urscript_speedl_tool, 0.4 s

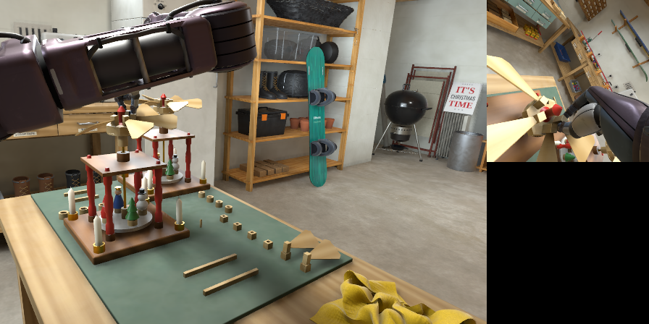R -254 121 830, 3 97 22, -93 -5 37, 1, tips 13 30 105, 14 49 106, 6 37 55, -8 35 49, -18 34 44. Base. Camera 422, 1 26 96, 100 -6 0

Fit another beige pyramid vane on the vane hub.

speedl(in_tool([0.000, 0.000, 0.009, 0.00, 0.00, 0.00]), a=5)
rq_move(254)
set_thumb([0.000, 0.000, 0.000])
set_index([0.000, 0.000, 0.000])
set_middle([0.000, 0.000, 0.000])
set_ring([0.000, 0.000, 0.000])
set_little([0.000, 0.000, 0.000])
set_base([0.000, 0.000, 0.000])
